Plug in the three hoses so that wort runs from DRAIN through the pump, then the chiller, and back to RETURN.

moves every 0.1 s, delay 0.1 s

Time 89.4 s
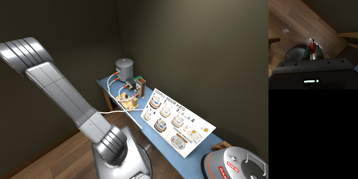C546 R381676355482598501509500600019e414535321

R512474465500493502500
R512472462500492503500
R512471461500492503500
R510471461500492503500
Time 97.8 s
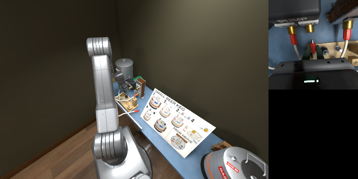C546 R476679419515598514566500425019e460544361

R506501506
R508500508
R509500509501500499500
R509500508
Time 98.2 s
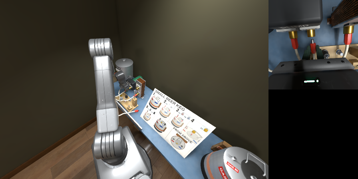C546 R479680422516598514566500425019e461546362

R508500506
R507499504
R505498502
hold
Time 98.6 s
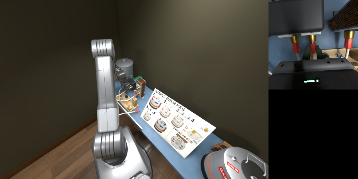C546 R481680424516598515566500425019e463547364

hold
R505499502
R506499503501501498500
R509499505
R511500508502500498500
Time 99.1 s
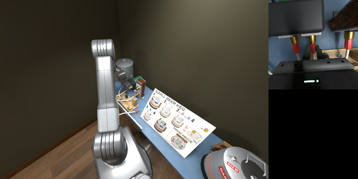C546 R482680425516598514566500425019e463547364

R512500509
R512500508502501498500
hold
R510500507
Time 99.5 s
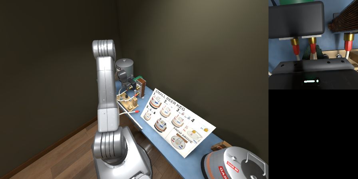C546 R483680426516598514566500425019e465548365

R506499504502500498500
R503499500501500499500
R500498498500500500500
R499498496
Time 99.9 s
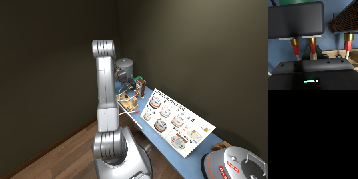C546 R483680426516598514566500425019e464548364

hold
R500498496
hold
hold
R499498496500501500517
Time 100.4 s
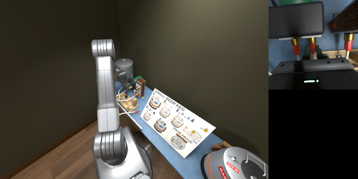C546 R482680425516598515567500425019e463547363

hold
hold
hold
hold
hold
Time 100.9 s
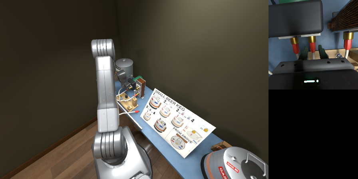C546 R482680424516598515566500425036e463547364

R500498499
R500496499
R497491496
R492484489500500501500
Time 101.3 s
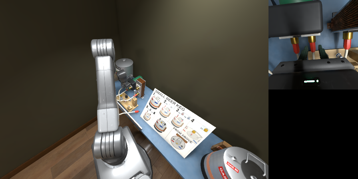C546 R482679424516598514566500425036e463547363

R486478479499500502500
R482474471498501502500
R481474464497502503500
R482477458496503503500
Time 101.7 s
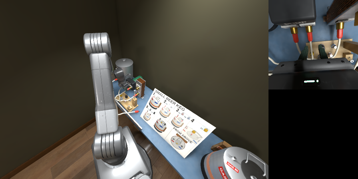C546 R476669415514598512565500424036e461539355

R487481454496504504500
R493484451497504504500
R500487450497505504500
R506491449497506504500
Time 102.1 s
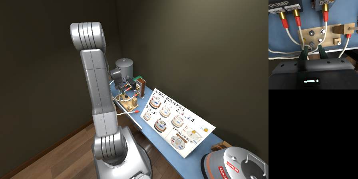C546 R471662396509599507561501421036e460528342

R513496450497506503500
R519500452498507503500
R524504455499508503500
R529509459499508503500
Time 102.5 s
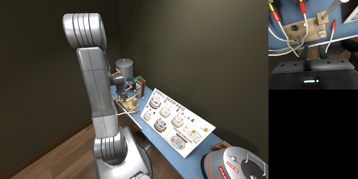C546 R477661375504600504553501415036e464521332

R533514466500508503500
R537518472500508502500
R537522480501507501500
R534524487501506501500
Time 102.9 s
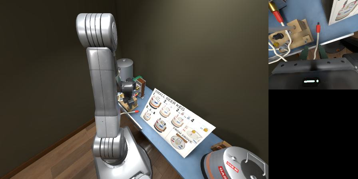C546 R492667362500600504542503409036e473521333

R527522493501505501500
R519519498501503501500
R511514500
R504509500
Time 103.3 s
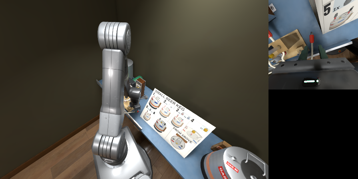C546 R502676359499600505537505407036e483527342

hold
R499501500
hold
hold
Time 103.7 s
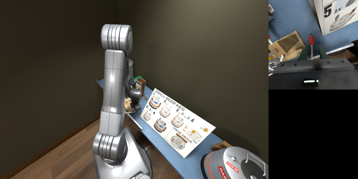C546 R503678360499600505537505407036e485529345

R500499499
R501501500500501500500
R502506501501502500500
R503511503501502501500
R504516504502502501500
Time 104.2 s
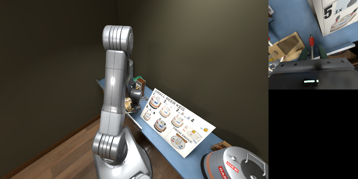C546 R504680360499600506535506407036e485531346

R504518504502502501500
R503517502
R501514501
R499510499
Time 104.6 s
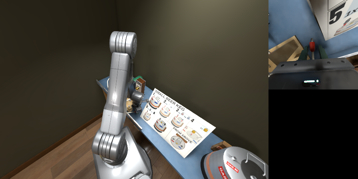C546 R505688362498600508533508406036e489537353

R499506499
hold
hold
R500499499500500500464
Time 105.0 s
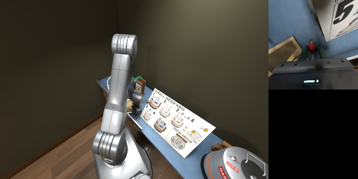C546 R505690362498600508533508406036e490540356

hold
hold
hold
hold
hold
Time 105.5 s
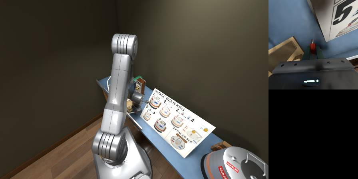C546 R505690362497600507533508406019e490540356

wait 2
R499497499
R498493498
R496485497500499499500
R493477496500498499500
R489468496500497498500
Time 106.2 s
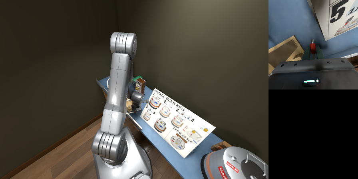C546 R504687361498600507534508406019e488537353

R487462496499496497500
R483461499499494495500
R480462503498493494500
R477465509498492492500
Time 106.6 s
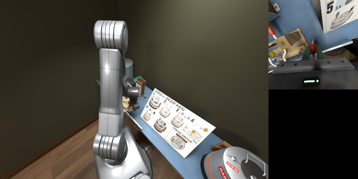C546 R499672360502600507540505408019e479525339

R476470515498491491500
R476477523497489489500
R478483530497489488500
R484489535498489487500
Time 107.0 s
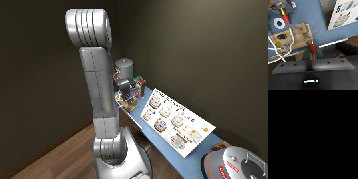C546 R490659367516599504552495415019e468518327

R491494538498490487500
R501499539499491488500
R510502537500493490500
R517503532501495493500
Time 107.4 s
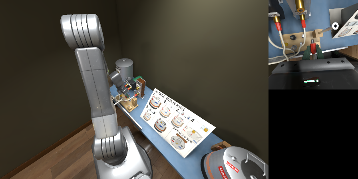C546 R486656383533594504562482424019e462522334

R520504527502497495500
R519504519502498497500
R515503512
R509501507
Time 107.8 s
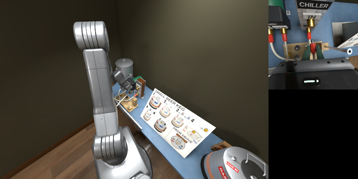C546 R493658395541591508564477427019e464527342

R504500503
R501499500
R500499499
hold
hold
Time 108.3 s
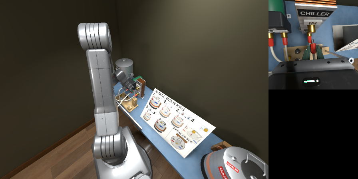C546 R496659397541591508564478427019e465528344

R502499501
R504499503
R507499505
R509499506
R510499507500500499500
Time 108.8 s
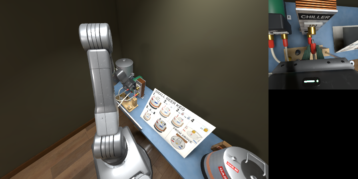C546 R497659399541591508564478427019e466529345

R509500508
R508500506
R506499505
hold
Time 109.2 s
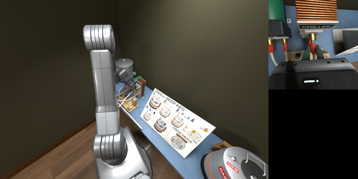C546 R501659402541591508564477427019e468530347

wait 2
R502499501
R503499502
R505499503502499499500
R507499506
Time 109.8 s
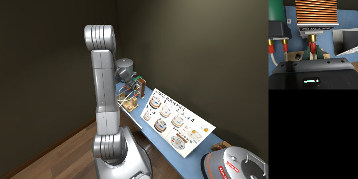C546 R502659402541591508564477427019e469530347

R510500508502500498500
R512500510
R511500509502499498500
R511500509
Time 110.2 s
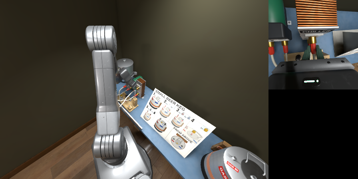C546 R504659404542591508564477427019e470531348

hold
R508500507
R503499503501500499500
R500498500500500500500
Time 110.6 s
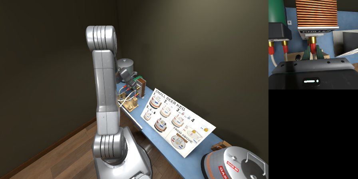C546 R504659404542591508565477427019e470531349

R498498498500501501500
R498498497
hold
hold
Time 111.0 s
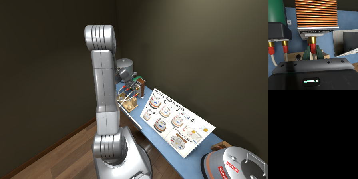C546 R502659403541591508565477427019e469530347

R499498497500500500523
hold
R498498497
hold
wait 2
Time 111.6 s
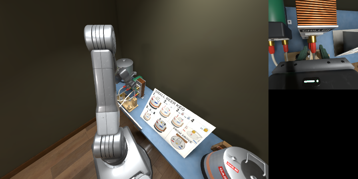C546 R502658403541591508565477427042e469530347

R500499499
R499496500
R495491499
R489484497501500501500
